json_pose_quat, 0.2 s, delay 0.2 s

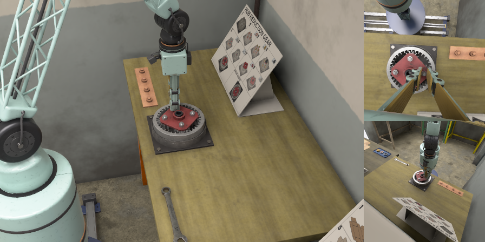R 255 -520 896, 1 0 -100, 100 -9 1, 17. Camera -1043 -289 1938, 74 -15 -65, -20 -98 -1
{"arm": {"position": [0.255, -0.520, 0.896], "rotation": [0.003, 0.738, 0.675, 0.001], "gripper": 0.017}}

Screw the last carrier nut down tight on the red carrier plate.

{"arm": {"position": [0.257, -0.520, 0.896], "rotation": [0.003, 0.781, 0.625, 0.001], "gripper": 0.009}}
